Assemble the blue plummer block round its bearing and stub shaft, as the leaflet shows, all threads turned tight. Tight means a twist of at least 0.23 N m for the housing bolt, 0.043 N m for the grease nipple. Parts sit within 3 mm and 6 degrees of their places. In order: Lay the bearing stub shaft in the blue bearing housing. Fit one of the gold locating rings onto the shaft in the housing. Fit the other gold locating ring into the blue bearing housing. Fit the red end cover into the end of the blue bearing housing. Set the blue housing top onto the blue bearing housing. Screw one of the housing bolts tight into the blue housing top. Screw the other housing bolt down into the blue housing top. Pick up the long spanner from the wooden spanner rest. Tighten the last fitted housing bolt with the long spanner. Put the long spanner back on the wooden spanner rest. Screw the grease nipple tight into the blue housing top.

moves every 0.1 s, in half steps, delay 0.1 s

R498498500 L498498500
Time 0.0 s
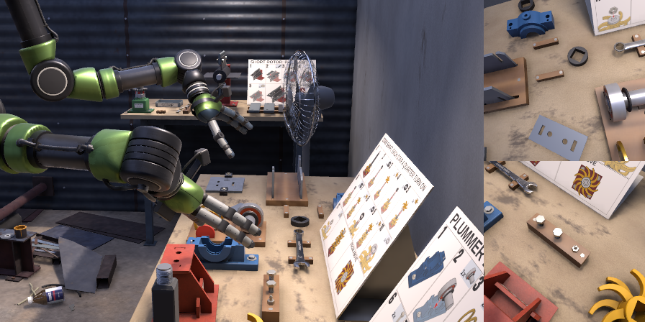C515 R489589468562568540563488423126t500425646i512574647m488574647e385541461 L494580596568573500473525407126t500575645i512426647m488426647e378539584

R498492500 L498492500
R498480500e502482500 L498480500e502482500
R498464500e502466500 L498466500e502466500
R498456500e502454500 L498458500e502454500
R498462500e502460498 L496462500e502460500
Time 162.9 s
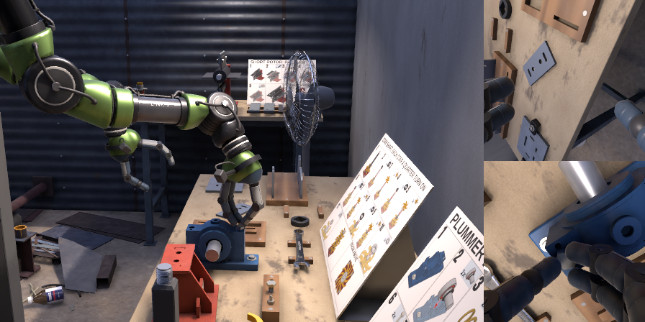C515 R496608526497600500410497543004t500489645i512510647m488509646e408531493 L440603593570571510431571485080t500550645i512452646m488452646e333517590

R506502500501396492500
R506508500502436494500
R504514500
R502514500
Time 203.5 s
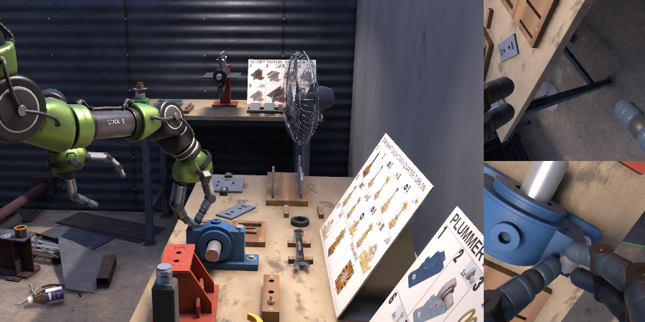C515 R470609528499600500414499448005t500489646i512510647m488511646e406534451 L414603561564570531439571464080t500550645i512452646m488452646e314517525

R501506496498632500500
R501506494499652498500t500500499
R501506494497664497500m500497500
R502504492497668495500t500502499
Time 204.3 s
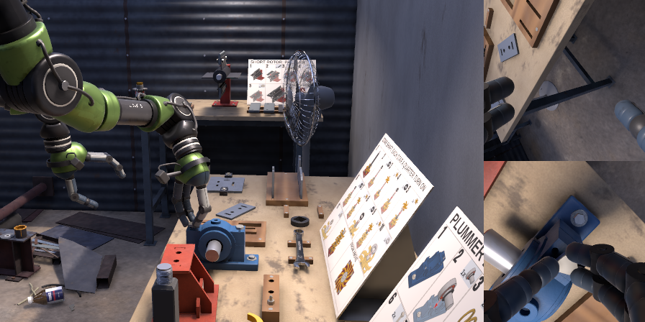C515 R470610527499600502440497580007t500487646i512510646m488512647e417527470 L414603561564570531439571464080t500550645i512452646m488452646e314517525

R500500494496670501500t500504499m500495498
R499500496496670501500
R497500495496670501500
R499500496496670501500t500505499
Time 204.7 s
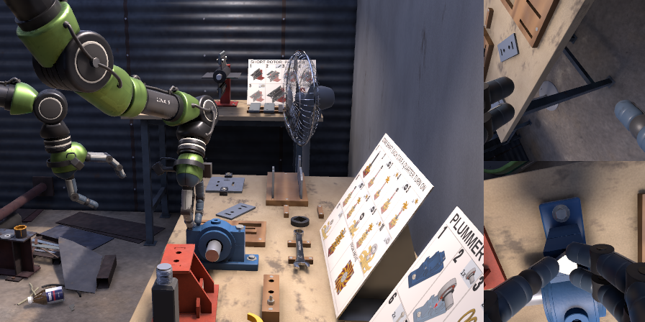C515 R469610527500600502525498597006t500487646i512510646m488511647e427519480 L414603561564570531439571464080t500550645i512452646m488452646e314517525

R499500496496672501500
R499500498498672501500t500506499
R499502498500672502500m500495498
R500502498500672502500t500507498
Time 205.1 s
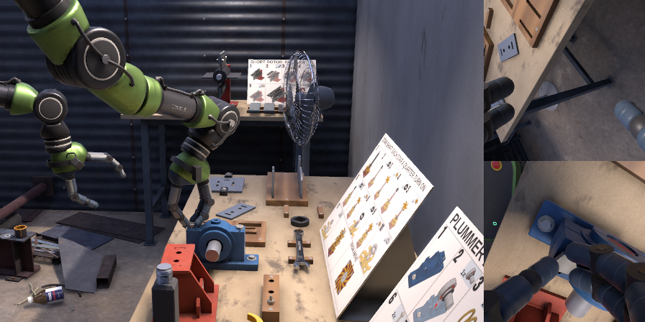C515 R469610528501600500591499541006t500487646i512510646m488510647e432518476 L414603561564571531439571464080t500550645i512452646m488452646e314517525

R500502498500670502500
R500502498500672502500
R502502499501672502500t500508497
R502502499502672500500i500501501
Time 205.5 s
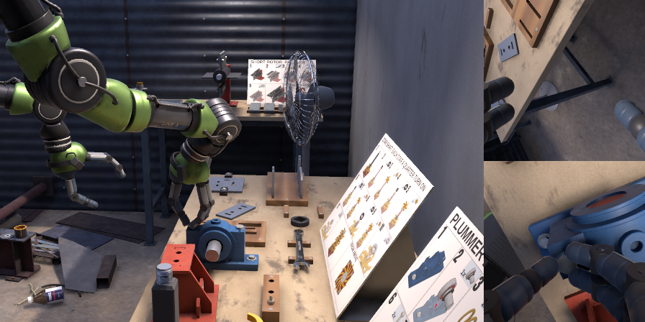C515 R469610528501600499589499455006t500487647i512510646m488510647e425526464 L414603561564570531439571464080t500550645i512452646m488452646e314517525

R503502497502672500500
R503502497502668499500t500509497
R503502497502656499500
R503502497502642499500
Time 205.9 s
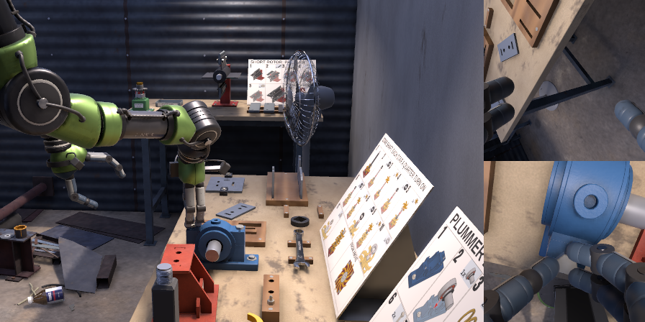C515 R469610528499600498520498402006t500487646i512511647m488510646e414532454 L414603561564570531440571464080t500550645i512452646m488452646e314517525

R503502497503620497500t500509496
R503498497503582497500t500509496i500499499
R501492496503546497500t500509496
R501486496
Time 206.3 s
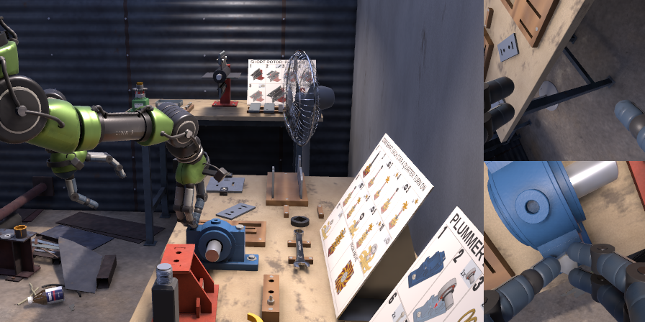C515 R470610528499600499455499411005t500489645i512511647m488510646e407534449 L414603561564570531439571464080t500550645i512452646m488452646e314517525

R501484496
Rt500503499
Rt500502499
Rt500495502m500500501
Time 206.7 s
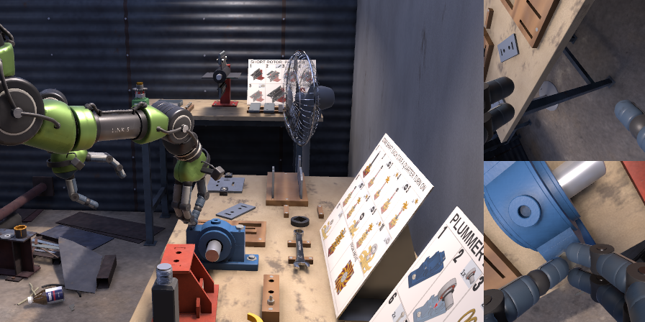C515 R470608528500600500447500415000t500495643i512510646m488508646e406534448 L414603561564571531439571464080t500550645i512452646m488452646e314517525

Rt500494502m500503501
Rt500494502
hold
R498498500500490500500
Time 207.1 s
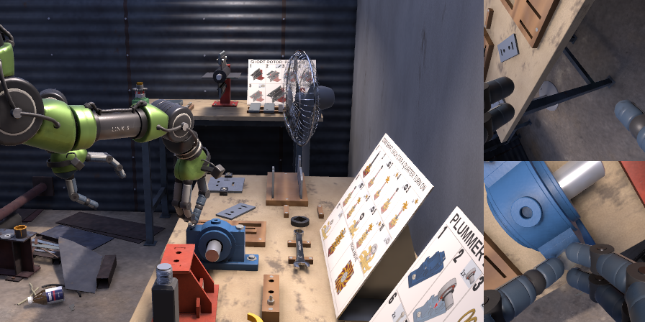C515 R470607528500600500447500415002t500490645i512510646m488509646e406534448 L414603561564571531439571464080t500550645i512452646m488452646e314517525

R498498500500456500500
R496500499500420500500
R496500499500386500500
R496500501502362500500
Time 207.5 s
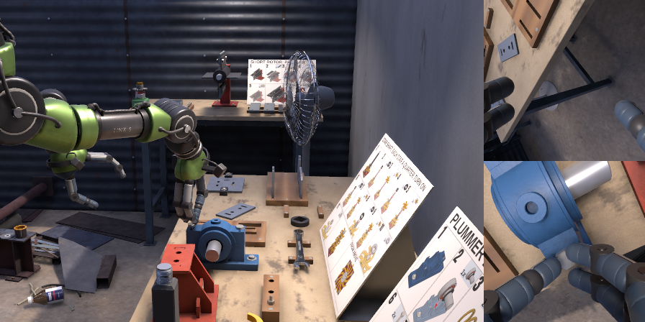C515 R470607528500600499462499408004t500489645i512510646m488510646e407534449 L414603561564570531439571464080t500550645i512452646m488452646e314517525

R498498501502346500500
R498496501503336503500
R498496501503332503500
R496496499503330503500
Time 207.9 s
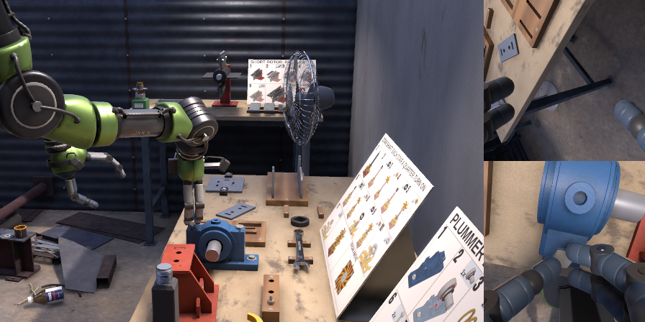C515 R469608528501600498536498407004t500489645i512510646m488510646e415532454 L414603561564570531439571464080t500550645i512452646m488452646e314517525

R497496497501330504500
R497496495499330504500
R497496495499330504500
R495496495497330503500
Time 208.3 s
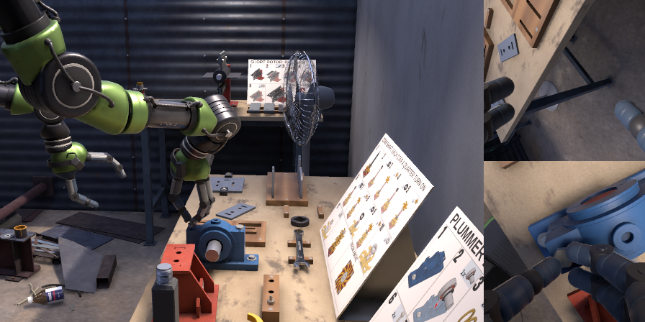C515 R470608528501600500595499470004t500489645i512510646m488510646e426526465 L414603561564571531439571464080t500550645i512452646m488452646e314517525

R498496493498332501500
R498496493498332501500
R500496494498330500500
R500496494496330499500
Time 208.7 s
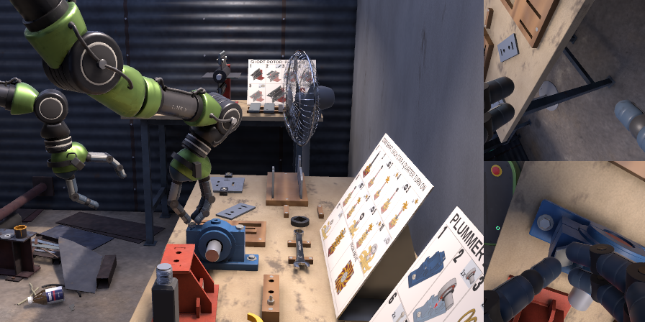C515 R469608527500600502583499556004t500489645i512510646m488510646e431519476 L414603561564571531439571464080t500550645i512452646m488452646e314517525

R501496494496330499500
R503498495497330497500
R503498495497330497500
R503498497499330496500
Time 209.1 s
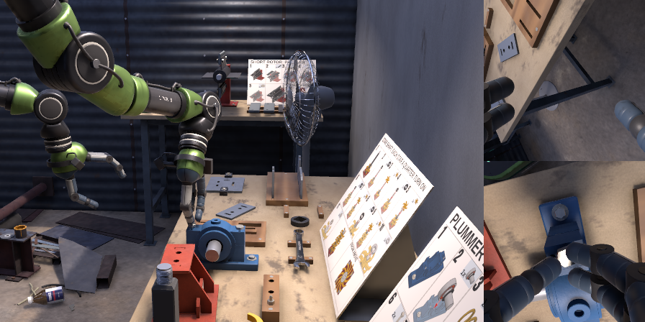C515 R470607527498600502509498600004t500489645i512510646m488510646e425520478 L414603561564571531439571464080t500550645i512452646m488452646e314517525

R503498497499330496500
R505496497500330494500
R504496499501328494500
R504496499501328494500
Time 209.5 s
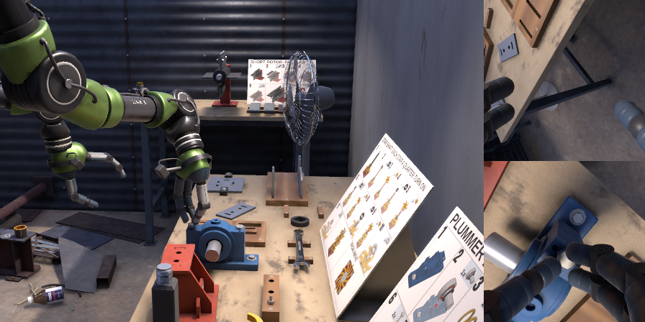C515 R470608527497600501428497569004t500489645i512510646m488510646e415528468 L414603561564571531439571464080t500550645i512452646m488452646e314517525

R502496500501334494500
R502496500503342495500
R503498503503360495500
R503506503505402495500
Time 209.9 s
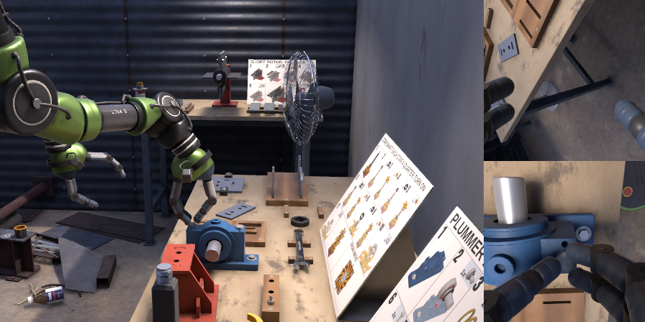C515 R470608527497600498401497488004t500489645i512510646m488510646e408533455 L414603561564571531439571464080t500550645i512452646m488452646e314517525

R504512501505444495500
R502514500
R500514498502502499500
R500514498500542500500
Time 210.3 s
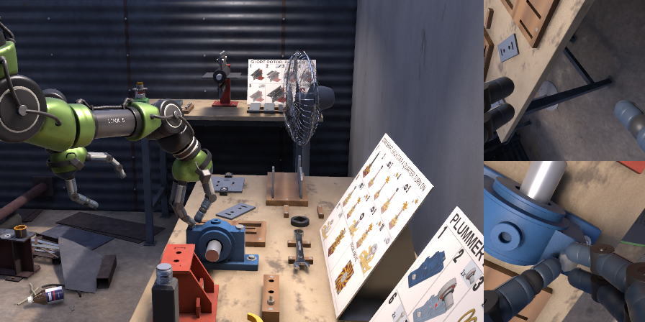C515 R470608528499600500415499448004t500489645i512510646m488510646e406534451 L414603561564570531439571464080t500550645i512452646m488452646e314517525

R501512496498582500500
R501512496498620500500m500502502
R503510495499644498500t500501500i500499500m500504503
R503510495499660498500t500505498i500496498m500501501
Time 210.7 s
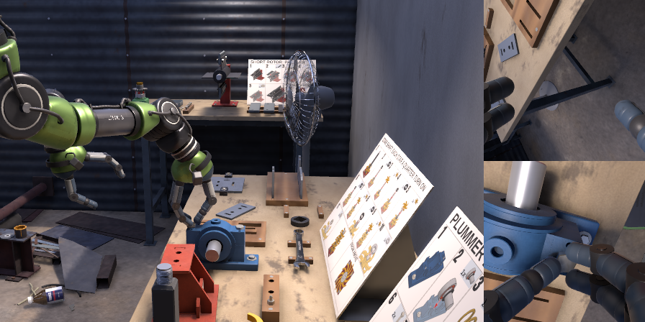C515 R470609528498600500403498476003t500489645i512510646m488508644e407533454 L414603561564570531440571464080t500550645i512452646m488452646e314517525

R503510495497668495500t500509496i500493497m500498500
R501510494495670497500t500509496i500493497m500496500
R501508494495672497500t500507497
R499508496494672499500t500507497i500495498m500498500
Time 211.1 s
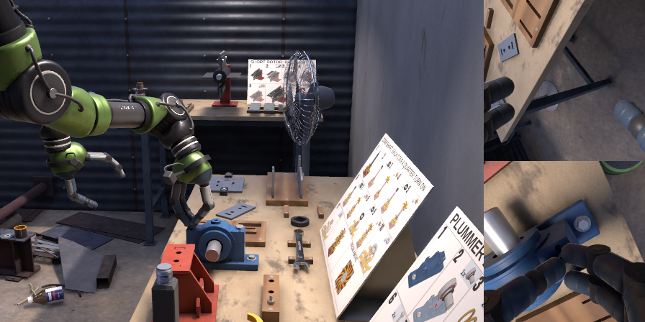C515 R470609527498600502418497557000t500493643i512506645m488505643e414529466 L414603561564570531440571464080t500550645i512452646m488452646e314517525

R499508496496672499500m500500501
R499506496496670499500t500505498
R500506498496670499500i500497498
R500506498496670501500i500497499
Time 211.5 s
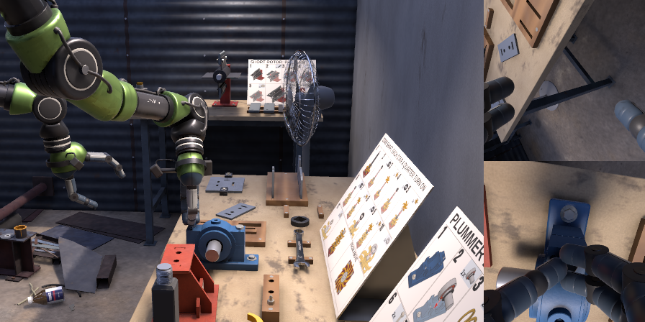C515 R469609527499600502494498600000t500493643i512505645m488504642e424521477 L414603561564570531440571464080t500550645i512452646m488452646e314517525

R500506498496672501500
R502506499498672501500
R503508497498672501500
R503508497498672501500
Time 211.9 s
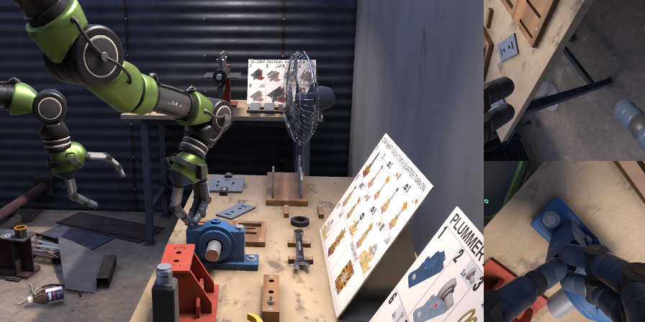C515 R469609528500600501574499567000t500493643i512505645m488503642e431517479 L414603561564570531440571464080t500550645i512452646m488452646e314517525

R503508497498672501500
R503508497500672502500t500505499i500498499m500502502
R503508497500672502500t500504499
R503508497500672502500i500499499m500503502
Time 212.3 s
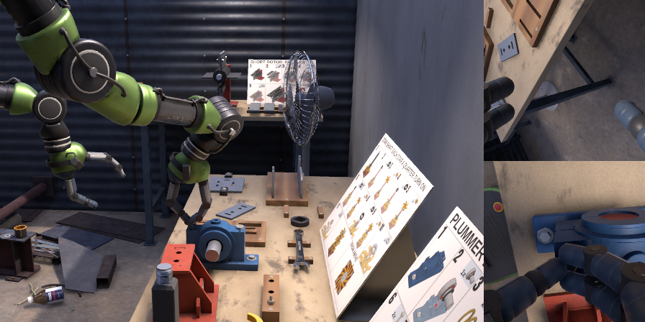C515 R469609528501600500599499485000t500493643i512505645m488503643e429523469 L414603561564570531440571464080t500550645i512452646m488452646e314517525

R503508495500672502500t500503500
R503508495500672500500t500502500i500501500m500504502
R503508495500670500500m500505502
R501508494500662498500t500501500
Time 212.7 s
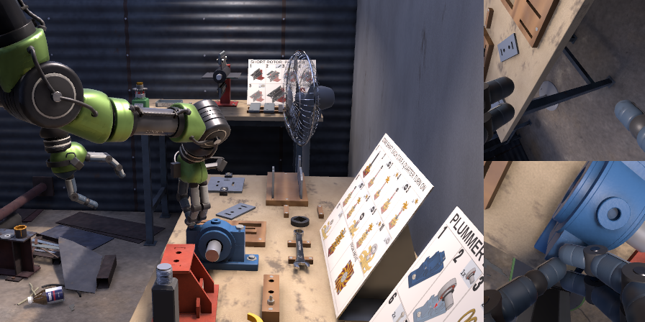C515 R469609529500600499549499413000t500493643i512504644m488503643e418531457 L414603561564570531440571464080t500550645i512452646m488452646e314517525

R501508494502648499500i500501501m500505502
R501508494502632499500
R501506496502598499500m500504502
R501502496
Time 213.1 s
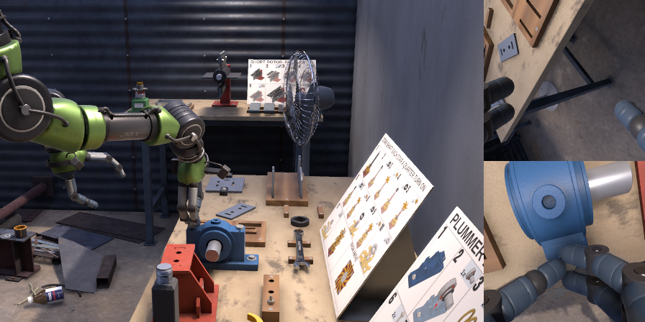C515 R470609528499600499471499404000t500493643i512506645m488505643e409534450 L414603561564570531440571464080t500550645i512452646m488452646e314517525

R499494498500528498500
R499488498t500499500i500501500
R499486498m500504502
Rt500496502i500504501m500503502
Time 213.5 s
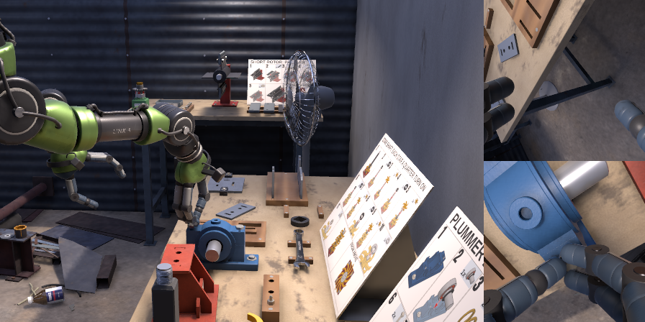C515 R470609528499600500448500415000t500493644i512506645m488507645e407534449 L414603561564571531439571464080t500550645i512452646m488452646e314517525

hold
hold
hold
R498500500500464500500
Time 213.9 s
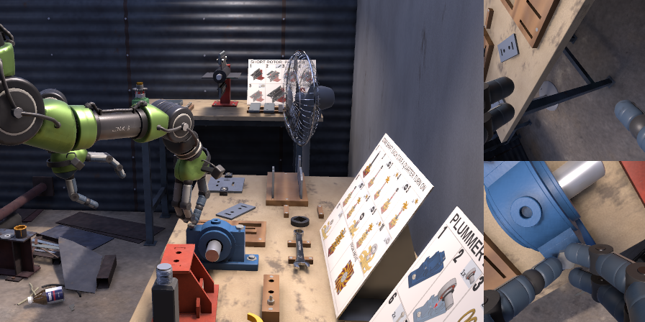C515 R470607528499600500447500415003t500489645i512509646m488510647e406534449 L414603561564570531439571464080t500550645i512452646m488452646e314517525

R498500500500426500500
R496500499500390500500
R496498499502364500500
R496498501504348501500
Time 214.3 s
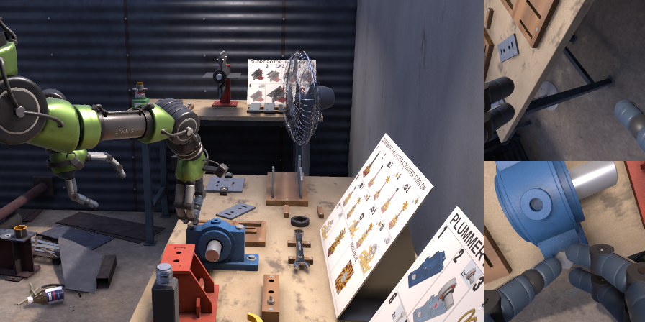C515 R470608528499600498473498404004t500489645i512510646m488510647e408534449 L414603561564570531439571464080t500550645i512452646m488452646e314517525

R498496501504336501500
R498498501503332503500
R498498500503330503500
R496496499501330504500
